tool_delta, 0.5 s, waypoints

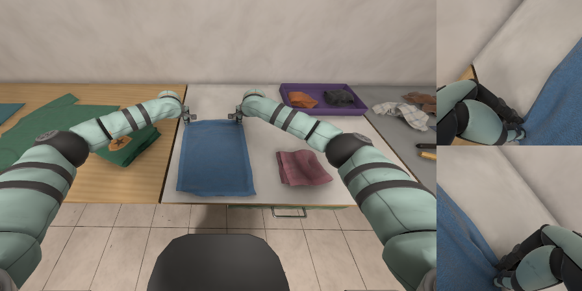R 98 492 498, 0 100 0, -10 0 99, 0, tips 12 31 105, 18 43 106, 3 42 106. L -147 492 491, 0 100 0, -4 0 -100, 0, tips 13 -33 105, 18 -44 106, 3 -41 105. Base. Head 0 45. Camera 1328, 0 81 58, 100 0 0

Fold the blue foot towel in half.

R499511489500500500500t507543471i495470480m502485491 L499490489500500500501t506458472i496530482m501514490 B500500500 E500500
